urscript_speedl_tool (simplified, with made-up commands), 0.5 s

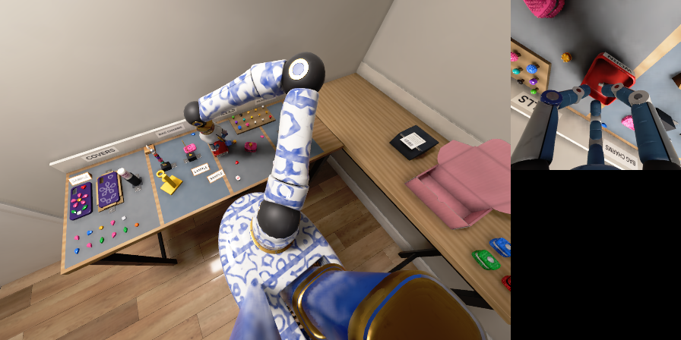R -173 610 498, 4 94 34, -89 19 -41, 20, tips 0 -18 147, 16 9 146, -16 9 147. Base. Camera 1511, 0 87 50, 100 0 0

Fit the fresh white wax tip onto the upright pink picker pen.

speedl(in_tool([-0.111, 0.060, -0.144, -0.39, -0.68, -0.04]), a=5)
rq_move(212)
set_thumb([0.000, 0.000, 0.000])
set_index([0.000, 0.000, 0.000])
set_middle([0.000, 0.000, 0.000])
set_base([0.000, 0.000, 0.000])
